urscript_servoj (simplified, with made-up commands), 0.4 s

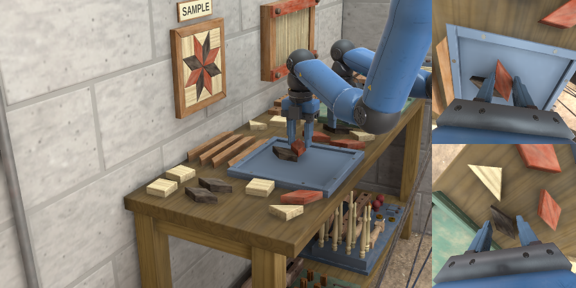R joints 13 -3 109 0 -107 14, 407 -293 37, 0 0 -100, 45 89 0, 53. L joints -36 14 92 0 -106 126, 435 -40 52, 0 0 -100, -100 0 0, 39. Torso joints 724. Base. Camera -103 1246 580, 50 -79 -36, -85 -52 -4
right: servoj([0.2326, -0.0460, 1.9108, 0.0015, -1.8618, 0.2397])
right: rq_move(111)
left: servoj([-0.6258, 0.2413, 1.6057, -0.0032, -1.8507, 2.1926])
left: rq_move(150)
set_torso([0.724])
set_base([0.000, 0.000, 0.0000])

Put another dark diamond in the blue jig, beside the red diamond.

right: servoj([0.2326, -0.0496, 1.8851, 0.0017, -1.8316, 0.2399])
left: servoj([-0.6237, 0.2363, 1.5810, -0.0032, -1.8198, 2.1908])
left: rq_move(160)
set_base([0.000, 0.000, 0.0003])
